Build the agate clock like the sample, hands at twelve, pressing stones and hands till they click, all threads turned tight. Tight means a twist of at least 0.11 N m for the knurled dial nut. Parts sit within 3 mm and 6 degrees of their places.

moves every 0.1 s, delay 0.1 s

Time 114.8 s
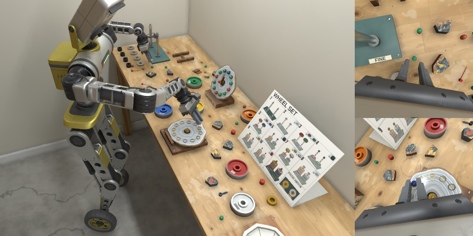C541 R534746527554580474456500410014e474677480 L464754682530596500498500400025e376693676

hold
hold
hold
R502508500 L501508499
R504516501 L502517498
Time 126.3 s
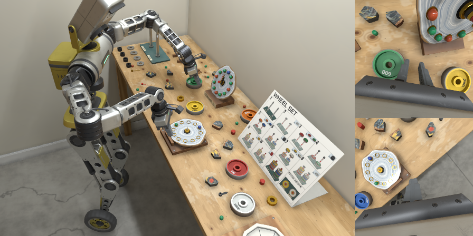C541 R499727486529596497490500400000e433667436 L539752621541591502504501400025e466678667

L517504551500496498500
L517504548500496498500
L516503544500496498500
L512502535500497498500e498500502
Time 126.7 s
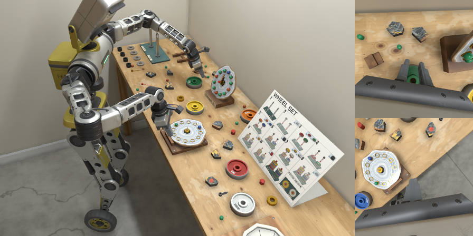C541 R499727486529596497490500400000e433667436 L546754643544590504509500400025e462680671

L508502525500498498500
L505501513
hold
hold
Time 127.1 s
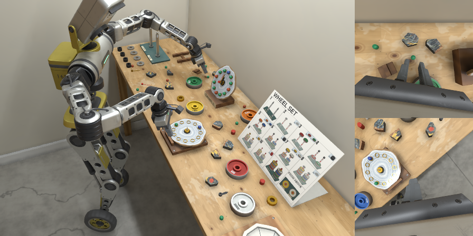C541 R499727486529596497490500400000e433667436 L550755654546589505513500401025e461680672

hold
hold
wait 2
L499500499
hold
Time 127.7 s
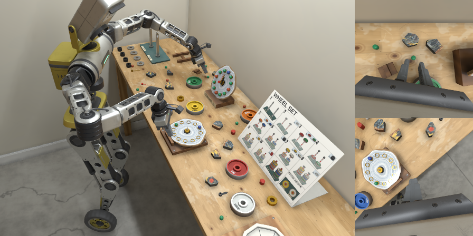C541 R499727486529596497490500400000e433667436 L550755654546589506513500401025e461681672

hold
hold
L504507501
L508514501
L510519501
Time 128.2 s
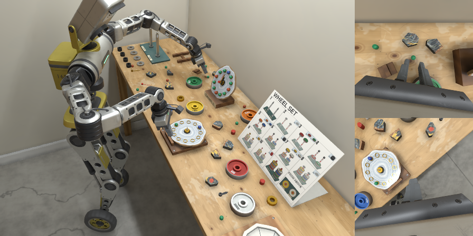C541 R499727486529596497490500400000e433667436 L551756654546589506513500401025e461681671

L511519502
L509517502
L507513501
L504507501
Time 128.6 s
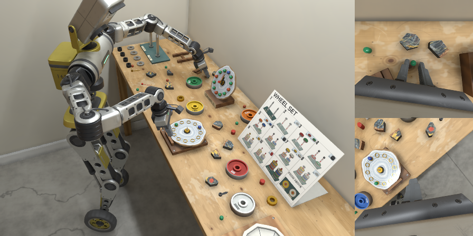C541 R499727486529596497490500400000e433667436 L555764655546589506513500401025e466685667

hold
L500500500
L500500499500500500475
hold
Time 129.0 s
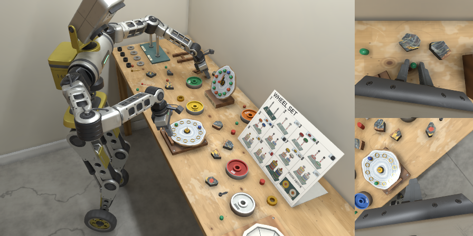C541 R499727486529596497490500400000e433667436 L556765655546589506513500401025e467686666

hold
hold
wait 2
L494488499
L487477495
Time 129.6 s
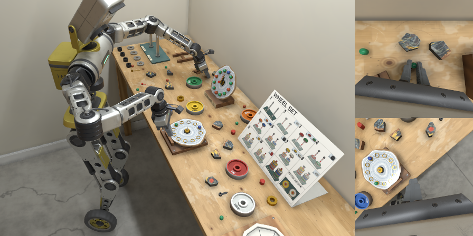C541 R499727486529596497490500400000e433667436 L556765655546589506513500401014e467686666

L483474483
L483479467
L485485454e502490499
L486491447e508492493
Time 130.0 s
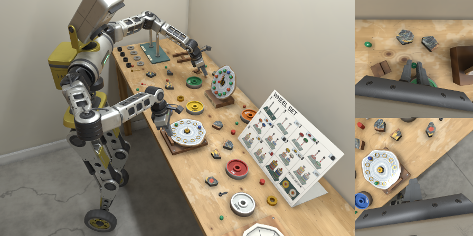C541 R499727486529596497490500400000e433667436 L550756647546589506513500401014e462681670

L486494445e514494488
L486494445
L486494445
L487494445
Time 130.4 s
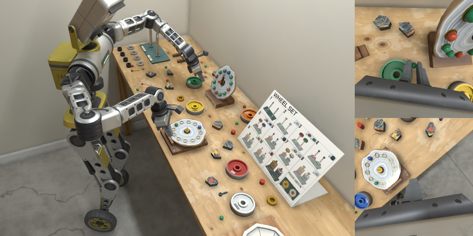C541 R499727486529596497490500400000e433667436 L543753625546589506513500401014e467679666

L487495445
L487494445500501500500
L486494444e522496469
L486494444
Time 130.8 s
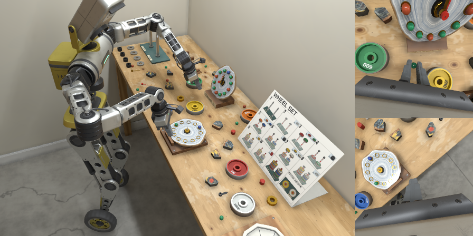C541 R499727486529596497490500400000e433667436 L538750601546589506512500401014e476679656

L487494445
L487494445
L486494446
L486494445e514498455
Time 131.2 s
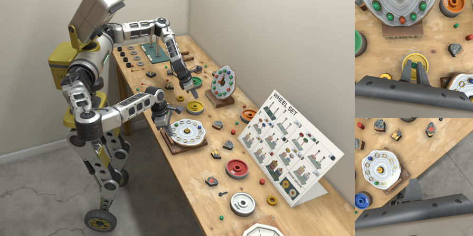C541 R499727486529596497490500400000e433667436 L532747578546589506512500401014e484678640

L486494445
L487494445500501500500
L487496447
L488499452
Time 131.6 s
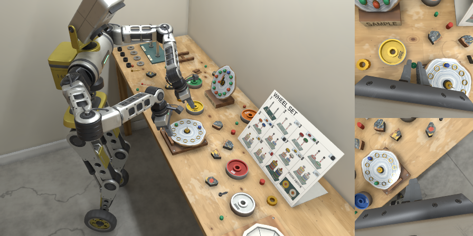C541 R499727486529596497490500400000e433667436 L525745554546589506511500401014e489678620

L491506466
L495512481
L499510493
hold
